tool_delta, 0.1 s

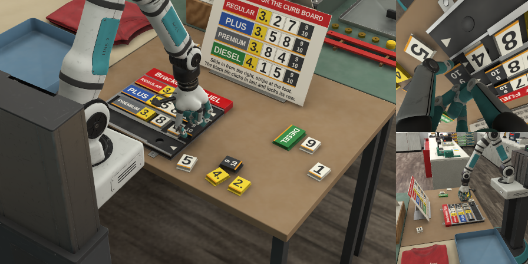R -17 1219 1530, 7 100 5, 58 -8 81, 49, tips 0 -40 149, -20 7 93, 16 23 147, -17 24 148, 13 4 121. Base. Camera 1280, 0 63 78, 100 0 0

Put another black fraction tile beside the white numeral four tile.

R505499503500501500485t500512497i500500501m500491497r500490497l502500498 B500500500
